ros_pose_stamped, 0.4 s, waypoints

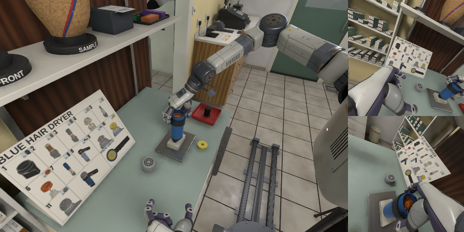R 599 -95 174, 1 -3 -100, 67 74 -1, 80, tips 15 -1 124, 24 94 125, 6 94 125, -10 41 63, -22 40 58. L 449 277 233, 30 -81 -50, -94 -35 0, 52, tips 15 -1 124, 15 -92 125, 6 -43 75, -10 -40 66, -22 -39 59. Base. Camera 364 458 688, 32 -70 -64, -90 -44 3
right_pose: {position: {x: 0.5987, y: -0.0950, z: 0.1736}, orientation: {x: 0.360, y: 0.933, z: -0.013, w: 0.012}}
right_gripper: {position: 0.0796}
right_thumb: {thumb_x: 0.0153, thumb_y: -0.0008, thumb_z: 0.1241}
right_index: {index_x: 0.0236, index_y: 0.0936, index_z: 0.1255}
right_middle: {middle_x: 0.0062, middle_y: 0.0940, middle_z: 0.1254}
right_ring: {ring_x: -0.0103, ring_y: 0.0408, ring_z: 0.0632}
right_little: {little_x: -0.0219, little_y: 0.0398, little_z: 0.0578}
left_pose: {position: {x: 0.4491, y: 0.2774, z: 0.2327}, orientation: {x: 0.710, y: -0.495, z: 0.411, w: 0.287}}
left_gripper: {position: 0.0516}
left_thumb: {thumb_x: 0.0148, thumb_y: -0.0013, thumb_z: 0.1240}
left_index: {index_x: 0.0153, index_y: -0.0924, index_z: 0.1251}
left_middle: {middle_x: 0.0065, middle_y: -0.0434, middle_z: 0.0747}
left_ring: {ring_x: -0.0098, ring_y: -0.0402, ring_z: 0.0658}
left_little: {little_x: -0.0215, little_y: -0.0388, little_z: 0.0595}
base: {forward: 0.0000, left: 0.0000, turn_left: 0.000}

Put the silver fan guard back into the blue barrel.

right_pose: {position: {x: 0.5987, y: -0.0953, z: 0.2320}, orientation: {x: 0.361, y: 0.933, z: -0.012, w: 0.012}}
right_gripper: {position: 0.0789}
right_thumb: {thumb_x: 0.0153, thumb_y: -0.0007, thumb_z: 0.1240}
right_index: {index_x: 0.0234, index_y: 0.0944, index_z: 0.1256}
right_middle: {middle_x: 0.0062, middle_y: 0.0945, middle_z: 0.1254}
right_ring: {ring_x: -0.0103, ring_y: 0.0398, ring_z: 0.0661}
right_little: {little_x: -0.0213, little_y: 0.0386, little_z: 0.0598}
left_gripper: {position: 0.0522}
left_thumb: {thumb_x: 0.0148, thumb_y: -0.0012, thumb_z: 0.1240}
left_middle: {middle_x: 0.0056, middle_y: -0.0434, middle_z: 0.0740}
left_ring: {ring_x: -0.0098, ring_y: -0.0410, ring_z: 0.0650}
left_little: {little_x: -0.0213, little_y: -0.0388, little_z: 0.0595}
base: {forward: 0.0000, left: -0.0002, turn_left: 0.000}
